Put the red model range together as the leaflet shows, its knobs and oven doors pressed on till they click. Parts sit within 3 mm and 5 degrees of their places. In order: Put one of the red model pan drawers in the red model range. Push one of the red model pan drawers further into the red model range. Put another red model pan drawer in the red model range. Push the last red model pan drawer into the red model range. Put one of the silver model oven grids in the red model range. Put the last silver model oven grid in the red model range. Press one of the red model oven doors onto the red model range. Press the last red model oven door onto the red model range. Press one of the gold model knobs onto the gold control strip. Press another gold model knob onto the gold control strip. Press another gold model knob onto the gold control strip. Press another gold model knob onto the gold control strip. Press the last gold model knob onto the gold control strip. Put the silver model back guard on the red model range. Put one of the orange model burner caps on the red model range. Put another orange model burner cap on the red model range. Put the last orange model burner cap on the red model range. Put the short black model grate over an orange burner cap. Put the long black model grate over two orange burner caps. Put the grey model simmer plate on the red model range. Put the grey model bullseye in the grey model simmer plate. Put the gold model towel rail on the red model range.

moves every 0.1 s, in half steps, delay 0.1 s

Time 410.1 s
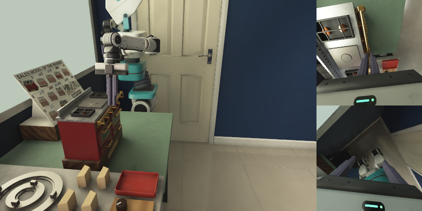C521 R405570691500600500579500561104e411503766 L451580458496597476599501488007e493527537

L500500500500500500500
hold
hold
hold
hold
hold
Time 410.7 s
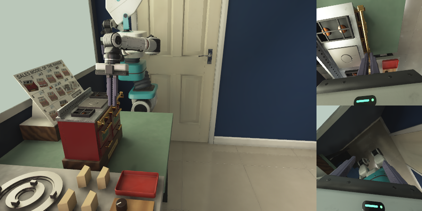C521 R405570691500600500579500561104e411503766 L451580458495597476599502488007e494527537

hold
L500496500
L500492502502502498500
L502492504
L502498506
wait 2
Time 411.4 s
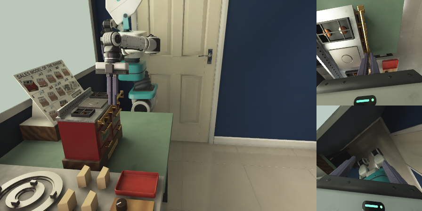C521 R405570691500600500579500561104e411503766 L451579459496597477599501487007e493526537

hold
hold
L500502500
L500504502
L500506502498500502500
L502508502
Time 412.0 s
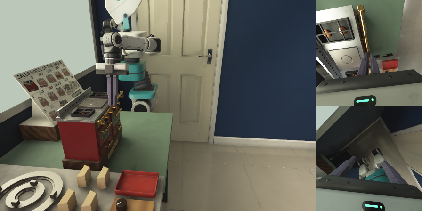C521 R405570691500600500579500561104e411503766 L451580459496597476599501487007e494527537

L502510500
L500500500
hold
hold
hold
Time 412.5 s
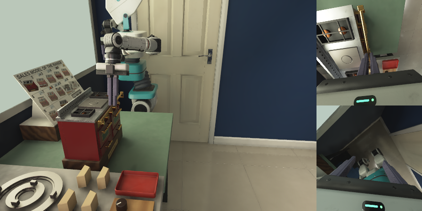C521 R405570691500600500579500561104e411503766 L451580459495597476599502487007e495527538

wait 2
L502496500
L502494500
L500494496
L500496494500498500500
L500498494
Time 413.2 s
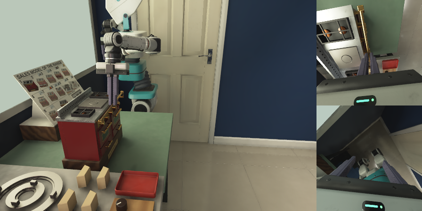C521 R405570691500600500579500561104e411503766 L451579459495597476599501487007e494526538

L500500494
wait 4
L502498500500498500500
hold
hold
L502500500
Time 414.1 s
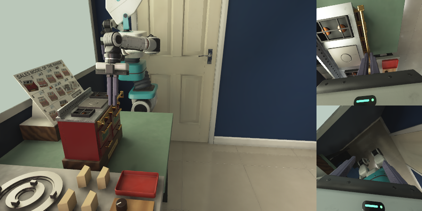C521 R405570691500600500579500561104e411503766 L451579458495597476599502487007e493526537

hold
L502504500
L502508500
L502508500
L500500500
L502500500
hold
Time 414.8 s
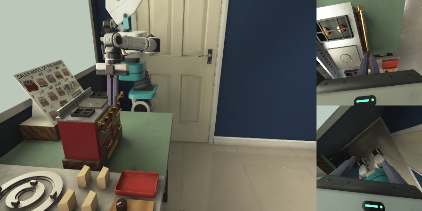C521 R405570691500600500579500561104e411503766 L451580458495597476599502488007e493527537

hold
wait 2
L502496500
L502494500500498498500
L500494502
L498494502
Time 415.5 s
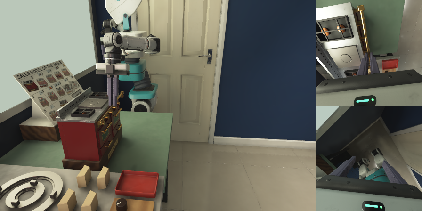C521 R405570691500600500579500561104e411503766 L451579458496597477599501487007e493526537

L496496504
L496500504
hold
hold
hold
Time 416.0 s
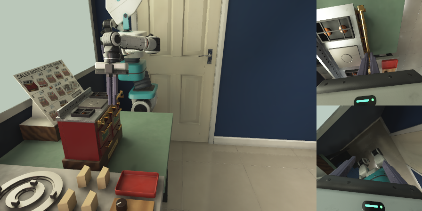C521 R405570691500600500579500561104e411503766 L451579459496597476599501488007e493526537

hold
hold
L498498500
hold
L498498500500502500500
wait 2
L498500502
L498502502
L500504502
L500508500
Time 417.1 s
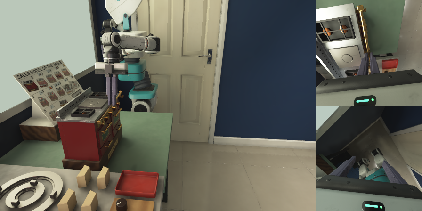C521 R405570691500600500579500561104e411503766 L451579459497597476599501488007e493526537

L498510500
L498510502
L500500500
hold
hold
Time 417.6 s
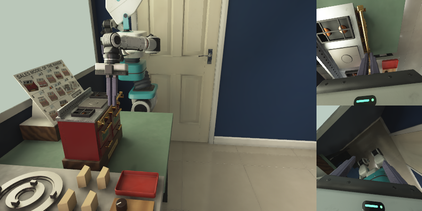C521 R405570691500600500579500561104e411503766 L451580459496597476599501488007e493526537

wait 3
L498496502
L498494502
L502494500500502502500
L504496500
L506498500
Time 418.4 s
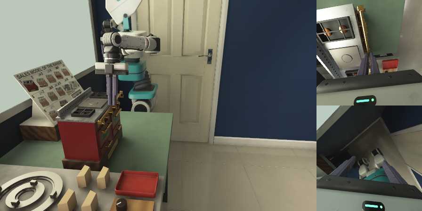C521 R405570691500600500579500561104e411503766 L451579459495597476599502487007e494526537

L506498500500502500500
hold
L502500500
hold
hold
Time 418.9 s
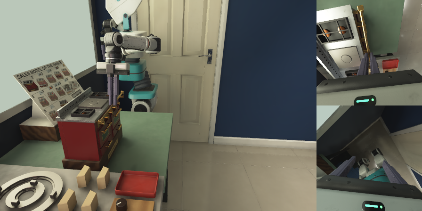C521 R405570691500600500579500561104e411503766 L452579459495597476599502486007e494526538

hold
hold
L502498500
L502498500500498500500
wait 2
L502500500
hold
L502504500
L502508500
L502508498500496498500
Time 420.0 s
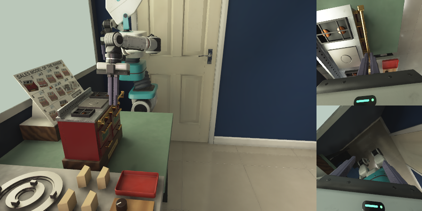C521 R405570691500600500579500561104e411503766 L452579459495597476599502486007e494526538

L500500500500500500500
L502500500500500500500
hold
hold
hold
hold
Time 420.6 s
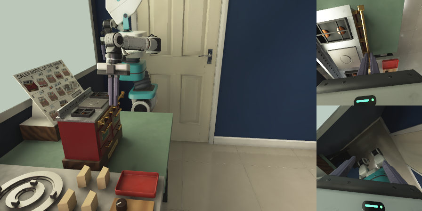C521 R405570691500600500579500561104e411503766 L452580459495597476599502486007e495526538

L500496500500496498500
L500492500
L502492504
L501496508500496500500
L499498510
L499498508
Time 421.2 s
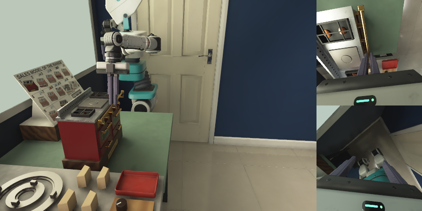C521 R405570691500600500579500561104e411503766 L452579460496597476599501487007e494525538

hold
hold
hold
L500500500
L500502500
L502506500
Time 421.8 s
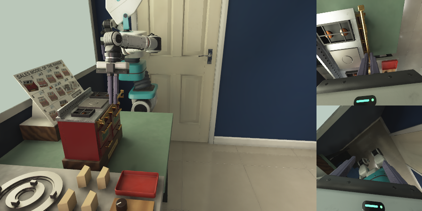C521 R405570691500600500579500561104e411503766 L452579461496597476599501488007e495525539

L502508502
L502510502
L500512502
L500510502502500500500
L500508500
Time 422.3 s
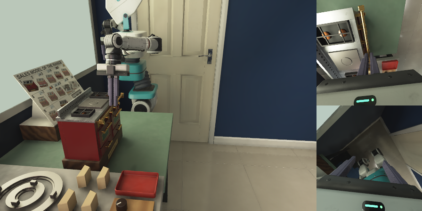C521 R405570691500600500579500561104e411503766 L452581461496597475599501488007e496526539

hold
hold
L500500500500500500500
hold
hold
hold
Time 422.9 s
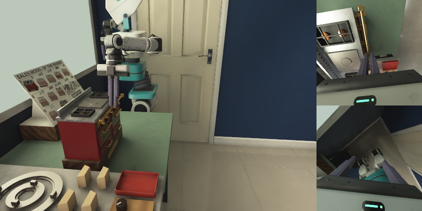C521 R405570691500600500579500561104e411503766 L452581461496597475599501488007e496526539

hold
hold
L502500500502500500500
hold
L504502500502498498510
L504502500502498498507
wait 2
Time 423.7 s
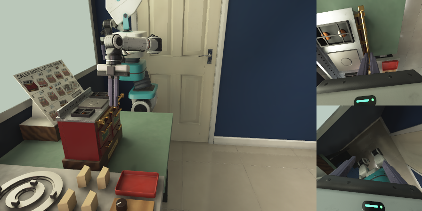C521 R405570691500600500579500561104e411503766 L452581461496597476599501488007e496526539

hold
L500492502
L500482504
L501468508
L501458510
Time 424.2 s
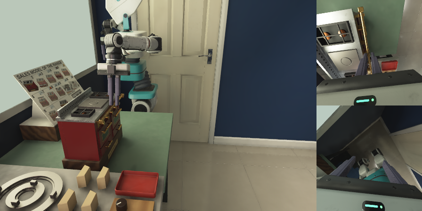C521 R405570691500600500579500561104e411503766 L452580461496597476599501488014e496525539

L501458510
L501468508
L502484504
hold
L500500500
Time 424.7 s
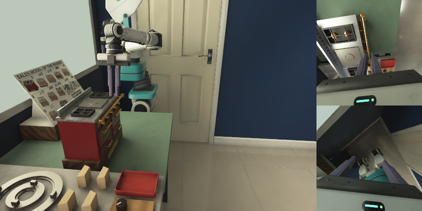C521 R405570691500600500579500561104e411503766 L453571464496597476599501488014e496521541

hold
L500500500500500500540
L500500500500500500540
L500500500500500500540
L500500500500500500540
L500500500500500500540
L500500500500500500540
L500500500500500500540
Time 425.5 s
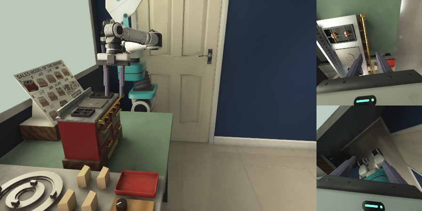C521 R405570691500600500579500561104e411503766 L453571464496597476599501488054e496521541

L500500500500500500540
L500500500500500500540
L500500500500500500540
L500500500500500500525
hold
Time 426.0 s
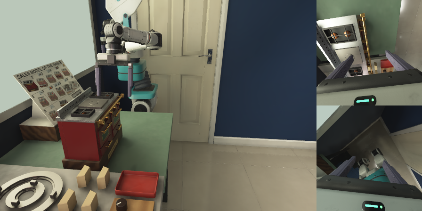C521 R405570691500600500579500561104e411503766 L453571464496597476599501488127e496521541

hold
hold
L510498499
L526496496e508514505
L549492493e512540503
L569490491e512552501
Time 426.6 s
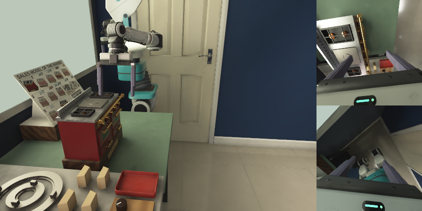C521 R405570691500600500579500561104e411503766 L457570463496597476599501488127e497522541

L579490489e510554503
L583488490e506542502
L581488489e502524500
L575490491e502512502
L555492494e500506500
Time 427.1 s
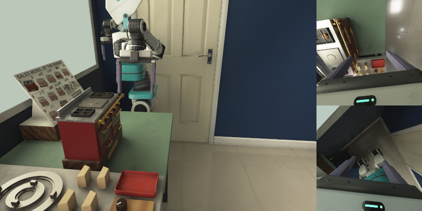C521 R405570691500600500579500561104e411503766 L478567460495597477599502488127e499534541

L532496496e500504500
L514498497500498498500
hold
L500500500
hold
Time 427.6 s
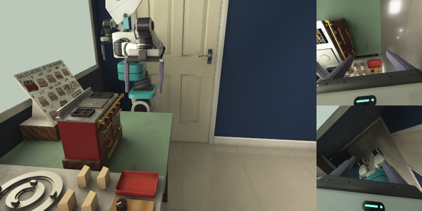C521 R405570691500600500579500561104e411503766 L485566460496597477599501489127e499535541

hold
hold
hold
hold
hold
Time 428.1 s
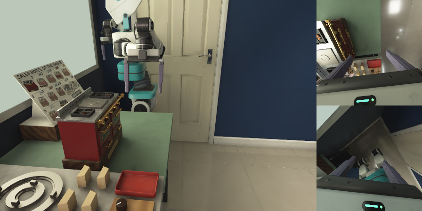C521 R405570691500600500579500561104e411503766 L485566460496597477599501489127e499535541

hold
hold
hold
hold
hold
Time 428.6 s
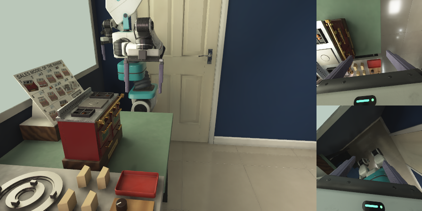C521 R405570691500600500579500561104e411503766 L485566460496597477599501489127e499535541

done
